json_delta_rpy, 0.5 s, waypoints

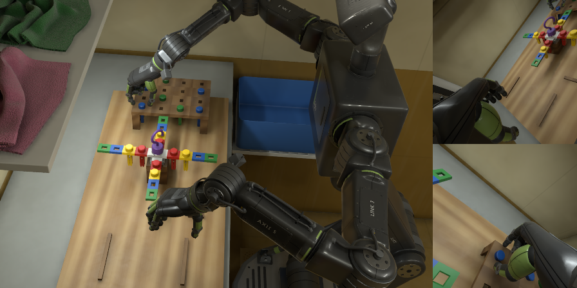R 597 -218 110, 0 0 -100, 100 0 0, 22, tips 15 21 125, 15 73 126, 6 44 74, -10 40 66, -21 40 59. L 437 355 231, 0 2 -100, -90 44 1, 66, tips 15 -6 124, 21 -87 125, 4 -87 125, -13 -87 121, -27 -87 110. Base. Camera 388 1103 1161, -2 -74 -67, -100 -3 6

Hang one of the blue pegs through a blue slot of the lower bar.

{"right": {"position": {"x": 0.5, "y": -0.6, "z": -6.8}, "grip": 0.06, "thumb": {"thumb_x": -0.7, "thumb_y": 10.0, "thumb_z": 0.0}, "index": {"index_x": 1.1, "index_y": -12.5, "index_z": 0.1}, "middle": {"middle_x": -0.1, "middle_y": 0.1, "middle_z": -0.4}, "ring": {"ring_x": -0.1, "ring_y": -0.1, "ring_z": 0.0}, "little": {"little_x": -0.4, "little_y": 0.0, "little_z": -0.6}}, "left": {"position": {"x": 0.0, "y": -0.2, "z": 0.2}, "thumb": {"thumb_x": 0.5, "thumb_y": 0.5, "thumb_z": 0.6}, "index": {"index_x": 0.0, "index_y": 0.2, "index_z": 0.0}, "middle": {"middle_x": 0.0, "middle_y": 0.1, "middle_z": 0.0}, "ring": {"ring_x": 0.0, "ring_y": -0.2, "ring_z": 0.0}, "little": {"little_x": -0.2, "little_y": -2.7, "little_z": -1.0}}}
